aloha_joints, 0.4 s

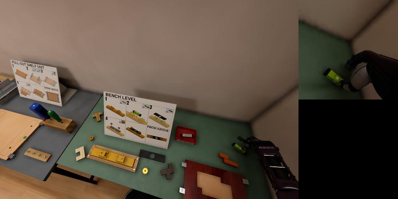R joints 7 46 -11 64 23 -41 46, 437 -508 886, 0 1 -100, 75 -67 0, 32, tips 13 17 104, 20 62 105, 5 61 105, -8 34 55, -18 32 50. Torso joints 869. Base. Camera 127 6 1586, 64 9 -77, 13 -99 0
[0.115, 0.802, -0.189, 1.120, 0.401, -0.719, 0.795, 0.39, 0.013, 0.017, 0.104, 0.020, 0.062, 0.105, 0.005, 0.061, 0.105, -0.008, 0.034, 0.055, -0.018, 0.032, 0.050, 0.869, 0.000, 0.000, 0.000]

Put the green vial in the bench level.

[0.142, 0.772, -0.202, 1.053, 0.380, -0.678, 0.785, 0.39, 0.013, 0.017, 0.104, 0.020, 0.062, 0.105, 0.005, 0.061, 0.105, -0.008, 0.034, 0.055, -0.018, 0.032, 0.051, 0.869, 0.000, 0.000, 0.000]
